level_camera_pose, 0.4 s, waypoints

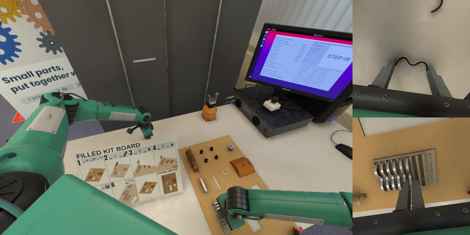R 201 749 172, 0 100 3, 32 3 -95, 4. L -181 767 599, 1 100 1, -50 -1 86, 62. Base. Camera 1566, 0 70 72, 100 0 0
R550687293500600503532503405004 L455692400501600501450499586062 B500500500

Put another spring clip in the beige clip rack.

R550687293500600503532503405019 L454675400501600501449499586059
